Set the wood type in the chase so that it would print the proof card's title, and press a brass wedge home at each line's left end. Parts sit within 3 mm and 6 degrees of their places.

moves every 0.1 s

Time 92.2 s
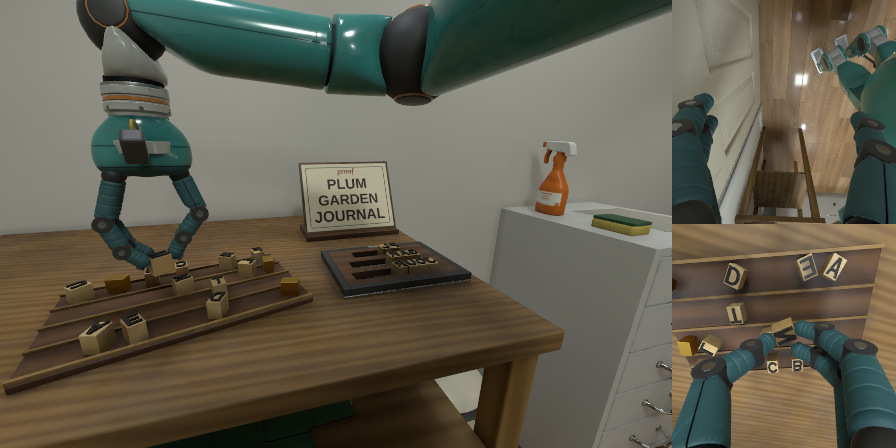C516 R450530333500600496416498446015t500484645i512518647m488514646e521477342 L423481184500600500596500527126t500575645i512426647m488426647e416451115 E454516

R561500516495471499500e558493514
R560501516495468500500
R560500516494467501500
R561501516494468501500
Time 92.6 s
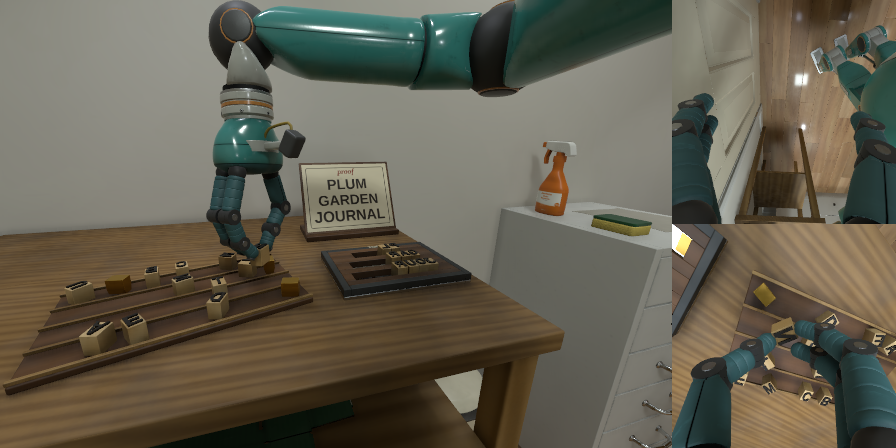C516 R477530340503599488450491414015t500484645i512518647m488514646e547474346 L423481184500600500596500527126t500575645i512426647m488426647e417451115 E454516

R561501516495470501500
R561502516495474502500
R561502516496478502500
R555504514497483501500
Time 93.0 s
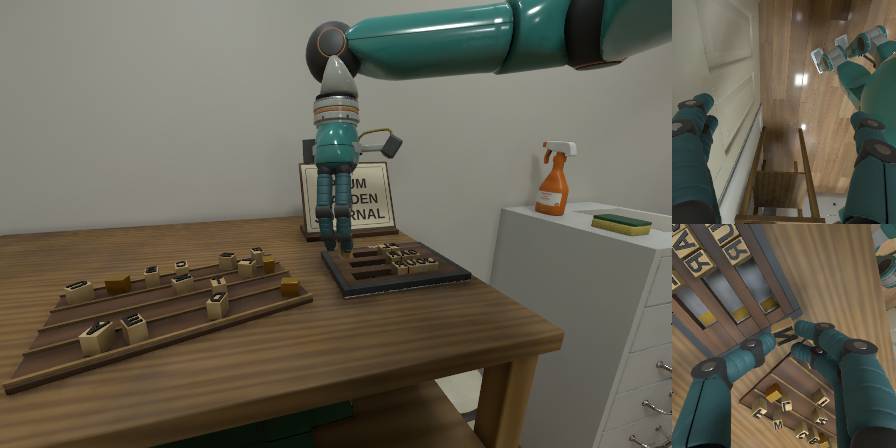C516 R504531346505598483484484403015t500484645i512518647m488514646e571468342 L423481184500600500596500527126t500575645i512426647m488426647e416451115 E454516

R546507512498488501500
R532510509498492501500
R517514505499496500500t500502500i500494498
R507513502
